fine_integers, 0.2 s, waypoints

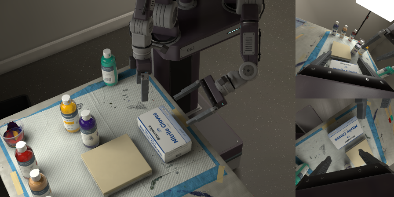R 246 -387 995, 16 -14 -98, 93 -32 20, 105. L 408 -308 992, -21 -87 -44, -97 13 20, 100. Camera 1376 -936 2306, -60 31 -74, 49 87 -4
24572,-38683,99480,23977,16908,715,10522,40850,-30845,99153,14772,-14925,6847,10000

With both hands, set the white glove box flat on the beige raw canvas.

24583,-38716,97283,23978,16909,713,10522,40866,-30877,96853,14776,-14936,6846,10000
